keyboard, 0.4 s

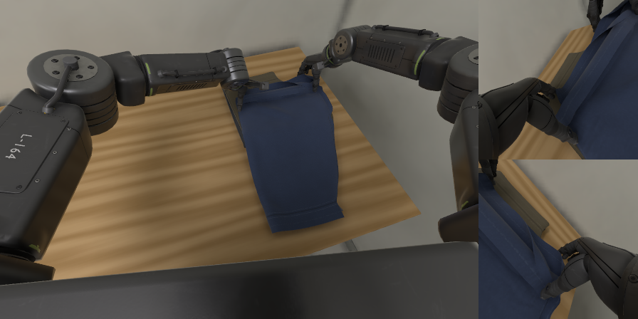R 227 501 583, 2 100 -5, -41 5 91, 71, tips 12 1 106, 19 84 106, 2 84 106, -13 86 104, -25 83 88. L 6 501 511, 0 100 0, -10 0 -100, 78, tips 13 5 105, 18 -87 105, 3 -85 107, -12 -84 104, -25 -82 89. Base. Head -5 60. Camera 1347, 0 87 50, 100 0 0

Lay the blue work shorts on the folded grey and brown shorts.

R> z10 thumb 0 -2 -1 middle 0 -2 1 ring 2 1 -1 little 1 3 -2 L> d1 z2 thumb 0 -8 3 index 0 1 0 ring 1 -1 -1 little 1 -3 -2
